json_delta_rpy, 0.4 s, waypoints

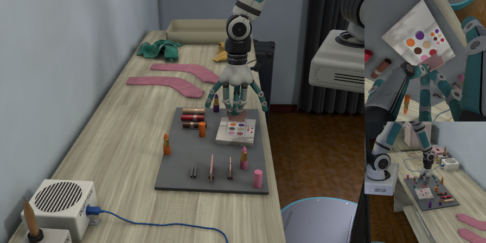R 364 254 885, -3 10 -99, -26 96 10, 1, tips 0 -5 145, 90 -29 145, 6 8 147, -6 8 147, -90 -29 145. Camera 0 1263 1435, 42 -77 -48, -89 -46 -3

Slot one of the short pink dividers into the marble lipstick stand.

{"arm": {"position": {"x": 0.9, "y": 0.9, "z": -5.2}, "rotation": {"roll": -0.3, "pitch": -0.4, "yaw": 0.4}, "grip": 0.00, "thumb": {"thumb_x": 0.0, "thumb_y": 12.2, "thumb_z": -8.1}, "index": {"index_x": -0.4, "index_y": 0.1, "index_z": 0.2}, "middle": {"middle_x": -12.0, "middle_y": -14.0, "middle_z": -12.0}, "ring": {"ring_x": 9.1, "ring_y": -12.0, "ring_z": -9.0}, "little": {"little_x": 0.4, "little_y": 0.1, "little_z": 0.2}}}
